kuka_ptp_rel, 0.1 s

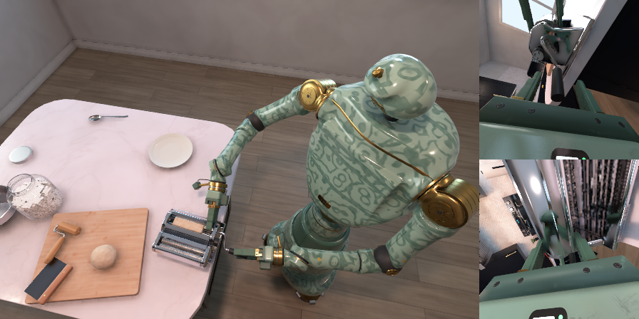R joints 23 39 -31 102 79 -44 -101, 528 -157 89, 60 66 -46, -36 -29 -89, 54. L joints 10 8 -38 89 27 -8 85, 494 -33 39, 77 -62 -11, -18 -4 -98, 66. Torso joints 430. Camera 669 208 1017, -34 -48 -81, -83 55 2

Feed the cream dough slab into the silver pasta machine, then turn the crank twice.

R: GRIP(29.7)
L: PTP_REL {A1 -0.34, A2 -0.60, A3 0.25, A4 -1.54, A5 -6.86, A6 4.38, A7 -7.08}
